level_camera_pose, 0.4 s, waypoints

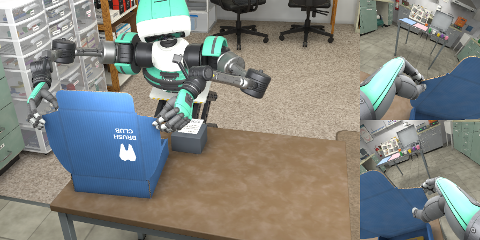R -445 639 1201, 66 55 -51, -61 1 -79, 53, tips 15 25 124, 21 93 125, 4 93 125, -12 96 121, -20 66 109. L -102 636 1112, -80 57 -19, -23 0 97, 0, tips 16 -36 123, 21 -47 125, 5 -49 124, -12 -44 121, -28 -49 109. Base. Camera 926, -3 49 87, 100 5 0
R389660550566555449439501421053t500500500i500500500m500500500r500500500l500500500 L474659528420557481477500597000t500500500i500500500m500500500r500500500l500500500 B500500500

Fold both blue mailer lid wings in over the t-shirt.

R388660546564564457444501417053t500499500l505500499 Lt504469485i497523488m500506496r500502499l501500500
